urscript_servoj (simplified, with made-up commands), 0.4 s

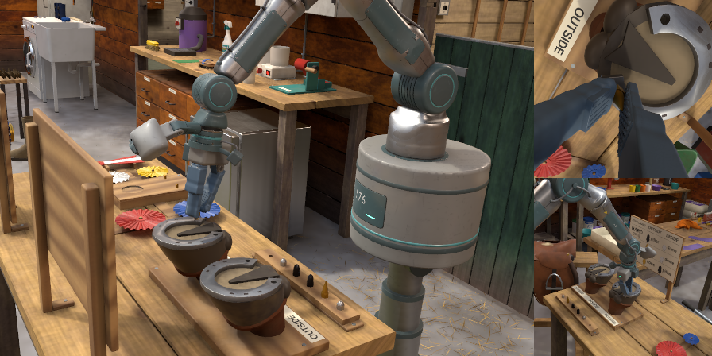R joints -7 43 95 8 31 63, 663 96 140, 18 9 -98, 86 46 21, 10. Torso joints 341. Base. Camera 1004 1180 622, -40 -85 -34, -91 40 5
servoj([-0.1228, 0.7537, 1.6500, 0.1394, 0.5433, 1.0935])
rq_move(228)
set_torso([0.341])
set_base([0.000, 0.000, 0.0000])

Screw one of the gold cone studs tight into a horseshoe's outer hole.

servoj([-0.1858, 0.7563, 1.6424, -0.1920, 0.5661, 2.2180])
rq_move(255)
set_base([0.000, 0.000, -0.0001])
